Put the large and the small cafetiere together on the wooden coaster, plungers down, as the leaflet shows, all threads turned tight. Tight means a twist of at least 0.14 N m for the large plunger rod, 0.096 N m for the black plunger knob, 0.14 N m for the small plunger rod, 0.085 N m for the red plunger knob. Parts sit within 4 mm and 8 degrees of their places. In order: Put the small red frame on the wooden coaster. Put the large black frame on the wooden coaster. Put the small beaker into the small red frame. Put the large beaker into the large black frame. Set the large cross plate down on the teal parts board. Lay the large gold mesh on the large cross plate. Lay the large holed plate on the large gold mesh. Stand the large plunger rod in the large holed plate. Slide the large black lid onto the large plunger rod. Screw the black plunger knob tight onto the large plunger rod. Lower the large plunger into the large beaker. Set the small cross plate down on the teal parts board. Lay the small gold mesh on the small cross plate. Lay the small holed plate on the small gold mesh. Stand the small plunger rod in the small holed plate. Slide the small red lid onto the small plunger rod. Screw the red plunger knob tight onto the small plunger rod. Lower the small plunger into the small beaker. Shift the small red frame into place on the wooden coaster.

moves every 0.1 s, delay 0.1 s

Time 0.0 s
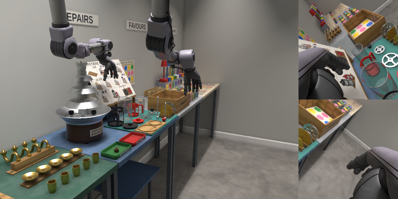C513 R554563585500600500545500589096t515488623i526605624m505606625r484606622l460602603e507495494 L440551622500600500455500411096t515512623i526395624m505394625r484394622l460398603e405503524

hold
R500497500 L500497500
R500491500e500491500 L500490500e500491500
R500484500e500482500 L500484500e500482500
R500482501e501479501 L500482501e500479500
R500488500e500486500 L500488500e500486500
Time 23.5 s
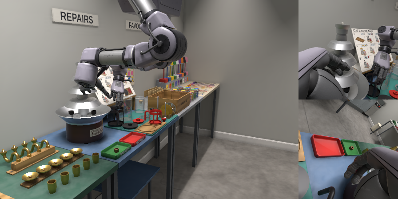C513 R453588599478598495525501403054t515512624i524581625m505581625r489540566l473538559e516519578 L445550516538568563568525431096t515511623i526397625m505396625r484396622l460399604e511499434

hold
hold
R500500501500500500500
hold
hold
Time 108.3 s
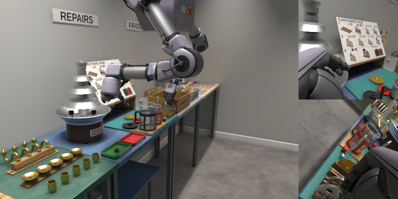C513 R538602671492600504455500411001t515537624i521553626m505553626r489540566l473537559e579497643 L463565537538568563568525431096t515511623i526397625m505396625r484396622l460399604e529514456

R500501500t501508497i500497498m500497498r500501498l500500498
Rt501512495i500495497m500495496r500500497
Rl500500497
Rt501511496i499493498m500494497r500500497
Rr500500497l500500498
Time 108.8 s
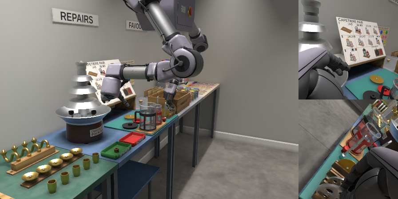C513 R538602671492600504455500411000t515539623i521552625m505552625r489540564l473537557e578497643 L463565537538568563568525431096t515511623i526397625m505396625r484396622l460399604e529514456

Rl500500498
Rr500500497l500500498
hold
R500495501r500501497l500501498
R500487501
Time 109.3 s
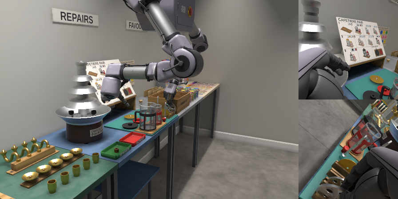C513 R538602671492600504455500411000t515539624i521552625m505552625r489540559l473537554e578497643 L463565537538568563568525431096t515511623i526397625m505396625r484396622l460399604e529514456

R501481501
R501479501r500501498l500501498
R490480504499506498500
R473481512497515493500
R462482516495523489500
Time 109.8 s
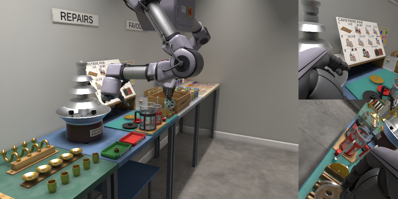C513 R536592672496600503449501414000t515539624i521552625m505552625r488542556l472539551e582486649 L463565538538568563568525431096t515511623i526397625m505396625r484396622l460399604e529514456

R460481517494526488500
R465483513494527489500
R469485510494528489500
R472488506492528488500
R475491503491529488500
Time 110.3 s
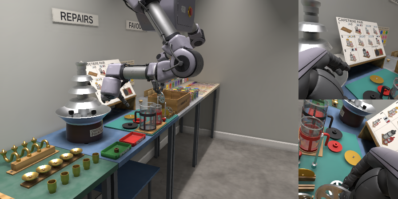C513 R518583679516598488415507448000t515539624i521552625m505551625r488542556l472539551e575489652 L463565537538568563568525431096t515511623i526397625m505396625r484396622l460399604e529514456

R480496500490529489500
R484499497490528489500
R486503495489528489500
R487506494489528488500
R489508493488528488500
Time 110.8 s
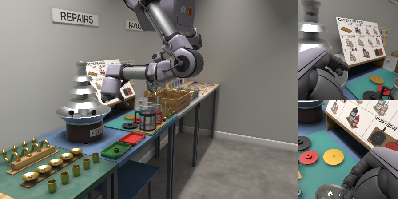C513 R508581677522588458402522495000t515539624i521552625m505551625r488542556l472539551e571495650 L463565538538568563568525431096t515511623i526397625m505396625r484396622l460399604e529514456

R490509492488528489500
R491511492488528489500
R491514491488528488500
R491514492488527488500
R491515492487527488500
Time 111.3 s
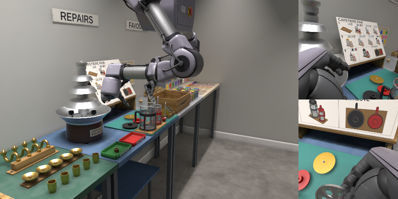C513 R502587672509571430418546536000t515539624i521552625m505551625r488542556l472539551e567504645 L463565537538568563568525431096t515511623i526397625m505396625r484396622l460399604e529514456

R491516493487527488500
R490516494488527488500
R490517494488527488500
R490517495488527488500t502511497i499493497m500496499r500501500l500501500
R489517495487528487500
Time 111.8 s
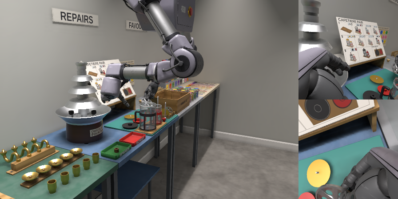C513 R496595668483552416455571554000t515539624i521552625m505551625r488542556l472539551e561512639 L463565538538568563568525431096t515511623i526397625m505396625r484396622l460399604e529514456

R489517496488527487500
R488518496488527487500
R488518496488527487500
R488518496487527486500
R488518495488526486500
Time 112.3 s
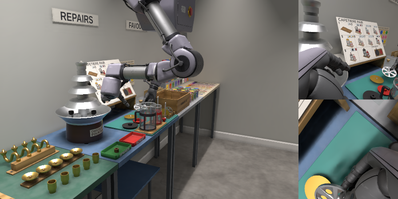C513 R488604666451540422501589545000t515540624i521552625m505552626r488543556l472540551e553518634 L463565537538568563568525431096t515511623i526397625m505396625r484396622l460399604e529514456

R490514495491521489500
R495507497495511495500
hold
Rt501510496m500495497
hold
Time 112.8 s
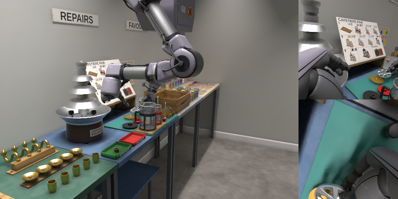C513 R484609665438538431522592531000t515540624i521552625m505552626r488543556l472540551e548521632 L463565538538568563568525431096t515511623i526397625m505396625r484396622l460399604e529514456

R497501497
R492504491501500500500
R487506486
R486506485
R485505486501500500500
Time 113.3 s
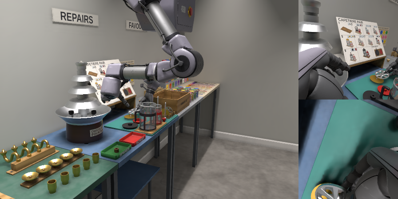C513 R480611661438538431522592532000t515539624i521552625m505551625r488543556l472540551e547523629 L463565537538568563568525431096t515511623i526397625m505396625r484396622l460399604e529514456

R485506485
R489506488
R495505494
R499505500
R501505500
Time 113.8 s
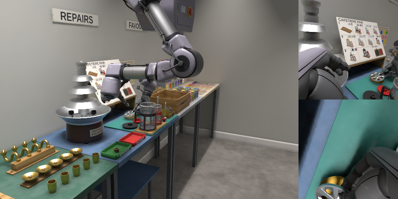C513 R475613656438539432522592533000t515539624i521552625m505551625r488543556l472540551e543526624 L463565537538568563568525431096t515511623i526397625m505396625r484396622l460399604e529514456

R500504500
R501502501
R500501501
R499500500
R499500499
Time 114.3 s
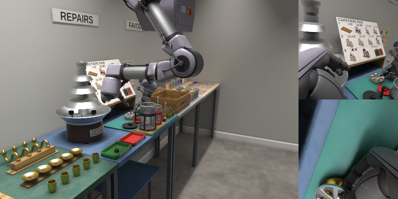C513 R475615656438539432522592533000t515539624i521552625m505551625r488543556l472540551e541526625 L463565538538568563568525431096t515511623i526397625m505396625r484396622l460399604e529514456

R500500498
R501500499
R501500501
hold
R500501501
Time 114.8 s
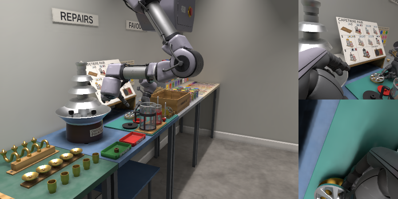C513 R475615656438539432522592533000t515539624i521552625m505551625r488543556l472540551e541526624 L463565537538568563568525431096t515511623i526397625m505396625r484396622l460399604e529514456

hold
R499501499
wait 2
R500500500
hold
R499499501
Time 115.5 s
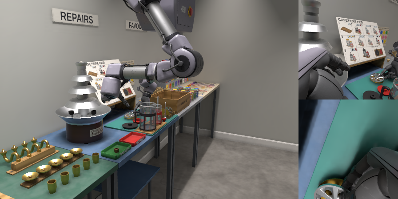C513 R475615656438539432522592533000t515539624i521552625m505551625r488543556l472540551e541526624 L463565538538568563568525431096t515511623i526397625m505396625r484396622l460399604e529514456

R498498500
hold
R501500498
hold
R502500499
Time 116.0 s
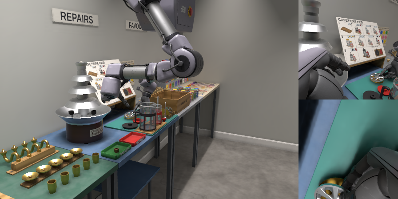C513 R475615655438539432522592533000t515539624i521552625m505551625r488543556l472540551e541526624 L463565538538568563568525431096t515511623i526397625m505396625r484396622l460399604e529514456

R502500500
R502500501
R501500502
R499500503
R498500502
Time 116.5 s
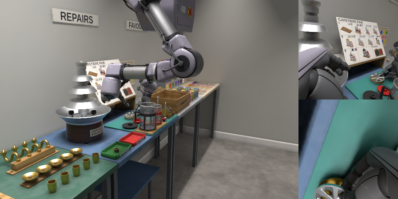C513 R476615656438539432522592533000t515539624i521552625m505551625r488543556l472540551e542526624 L463565537538568563568525431096t515511623i526397625m505396625r484396622l460399604e529514456

R498499501
R498500499
hold
R500501499
R501502499
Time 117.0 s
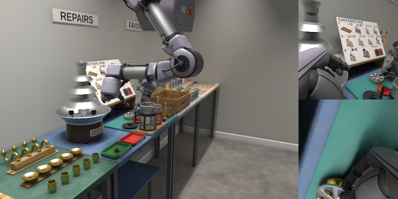C513 R475615656438539432522592533000t515539624i521552625m505551625r488543556l472540551e541526625 L463565537538568563568525431096t515511623i526397625m505396625r484396622l460399604e529514456

hold
hold
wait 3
R500500499
hold
hold
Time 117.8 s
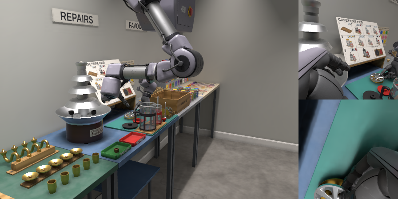C513 R475615656438539432522592533000t515539624i521552625m505551625r488543556l472540551e541526624 L463565538538568563568525431096t515511623i526397625m505396625r484396622l460399604e529514456

hold
Rt500505498i500496498m500498499
Rt500501500i500499500m500499500
Rt500499500i500501500m500501500
Ri500501500
Rt500499500i500501500m500502500
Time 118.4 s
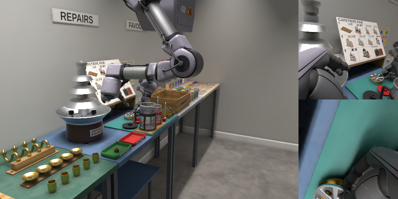C513 R475615656438539432522592533000t515538624i521553626m505552625r488543556l472540551e541526624 L463565538538568563568525431096t515511623i526397625m505396625r484396622l460399604e529514456

Ri500501500m500502500
Rt500498500i500502500m500503500
hold
Rt500499500i500501500m500503500
Rt500501500m500504501
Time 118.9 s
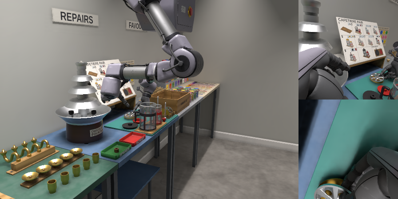C513 R475615656438539432522592533003t515536624i521555625m505553624r488543556l472540551e541526624 L463565537538568563568525431096t515511623i526397625m505396625r484396622l460399604e529514456

R501500500502500498500t500502500
R502499501507499494500t500502500
R504497504507499494500t500501500i500501500m500505501
R507496508504500497500m500502501
R510490512t500498500i500502500m500501500
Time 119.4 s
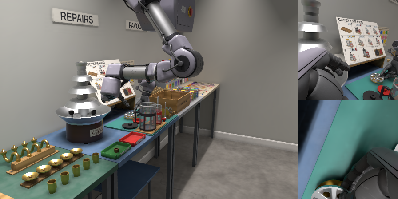C513 R476615656442548434528588539003t515538624i521556626m505557625r488543556l472540551e543527622 L463565537538568563568525431096t515511623i526397625m505396625r484396622l460399604e529514456

R510479512t500495500i501506500m500504500r500498504l500499504
R510475506501494504500t500495500r500497506l501498505
R509477499503482511500t500496500m500504500r500498508l501498506
R509481493506474515500l500499504
R509481493507472517500t500498500i500501500m500501500r500500504l500500503
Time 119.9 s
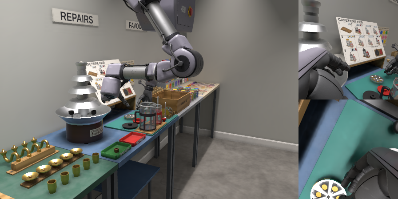C513 R481605660447547430517587545014t515533624i522562626m505562625r489540562l473538556e553523627 L463565538538568563568525431096t515511623i526397625m505396625r484396622l460399604e529514456

R509480494508472517500l500500502
R509478496509472516500
R509478497510473516500r500500501
R509477497510473516500
R509477498511473515500m500501500
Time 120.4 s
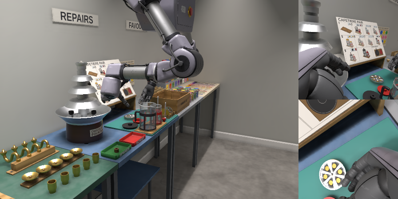C513 R487594656474549417464575555016t515531624i522563626m505562625r489540566l473538559e564516632 L463565537538568563568525431096t515511623i526397625m505396625r484396622l460399604e529514456

R508476499512473515500
R507476499512473514500
R507477499512473514500
R507478498512472514500i500501500
R508479496512472513500
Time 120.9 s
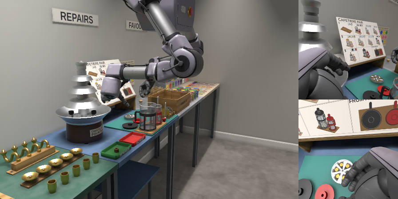C513 R492582655500564424422548540017t515531624i522563626m505563625r489540566l473538559e573505640 L463565537538568563568525431096t515511623i526397625m505396625r484396622l460399604e529514456

R508480495512472513500
R509483494511472513500
R509485493510472513500
R510487491510471513500
R511490490510471514500t500499501
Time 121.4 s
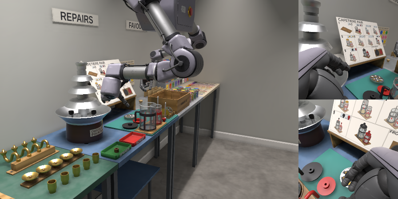C513 R498572653518582446402521500017t515531624i522564626m505563625r489540566l473538559e577491649 L463565537538568563568525431096t515511623i526397625m505396625r484396622l460399604e529514456

R513494490510471514500
R514497489509472514500t500499500
R516500488509472515500
R518504488508472515500
R520508488508472516500
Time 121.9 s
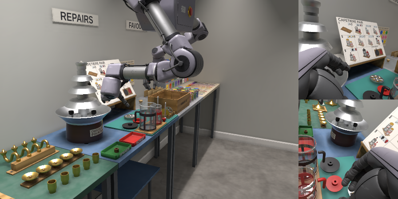C513 R504570648516595473413501451018t515530624i522564626m505563625r489540566l473538559e579478655 L463565537538568563568525431096t515511623i526397625m505396625r484396622l460399604e529514456

R521510488508473516500i500501500m500501500
R523511489508474516500
R519509492506480513500
R509504496503490506500
hold
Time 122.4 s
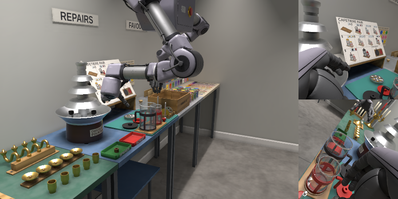C513 R515575643496600492446491416019t515530624i522565626m505564625r489540566l473538559e580470657 L463565537538568563568525431096t515511623i526397625m505396625r484396622l460399604e529514456

R500500500500500500500
hold
hold
R499510500
R499519499
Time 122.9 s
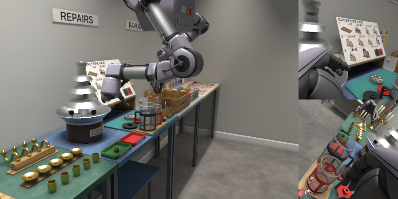C513 R515575643495600492448491415020t515530624i522565626m505564625r489540566l473538559e580470657 L463565537538568563568525431096t515511623i526397625m505396625r484396622l460399604e529514456

R499524496
R499522498
R499513499
hold
R500500501
